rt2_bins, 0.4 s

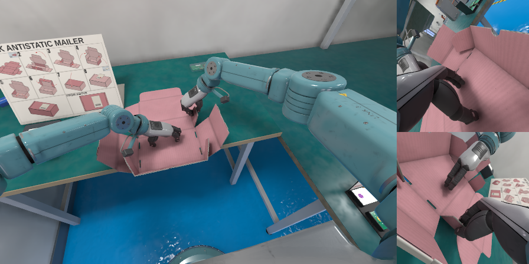R 633 -124 49, 21 -14 -97, 7 99 -12, 2, tips 15 37 124, 21 54 126, 4 54 126. L 537 10 18, 21 -1 -98, -8 100 -3, 71, tips 15 -3 124, 21 -89 126, 4 -89 125. Base. Head -14 52. Camera 142 -18 548, 60 -15 -78, -25 -97 0

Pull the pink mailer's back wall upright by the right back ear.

0 128 128 128 128 128 128 255 131 145 118 127 116 121 129 121 124 128 128 128 128 128 128 72 128 128 128 128 128 128 128 128 128 128 128 128 128 128
